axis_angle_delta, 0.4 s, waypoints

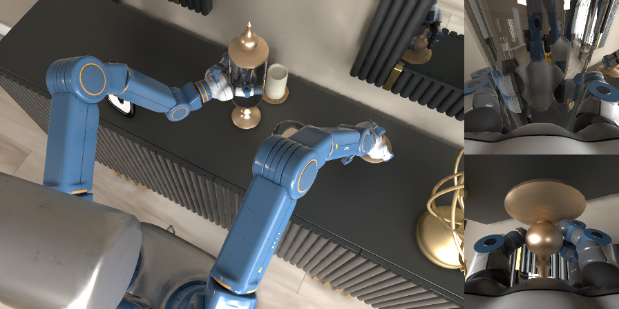R 674 -331 999, 57 -34 -75, 51 86 0, 36, tips 0 -29 114, 15 30 117, -16 30 117. L 649 84 1093, 83 -56 0, -56 -83 0, 115, tips 0 70 116, 15 -70 118, -15 -68 118. Camera 40 -218 2052, 35 20 -91, 47 -88 -1

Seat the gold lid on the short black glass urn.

right position: -3.3 4.5 8.1; rotation: 0.06 0.72 -0.69 0.3; gripper: 2.1; thumb: 0.0 2.0 -1.0; index: -0.1 -1.8 -0.7; middle: 0.1 -1.8 -0.7
left position: -3.2 2.3 0.0; rotation: 0.73 0.38 0.58 0.1; thumb: 0.0 0.2 -0.1; index: 0.0 -0.1 0.0; middle: 0.0 -0.2 -0.1
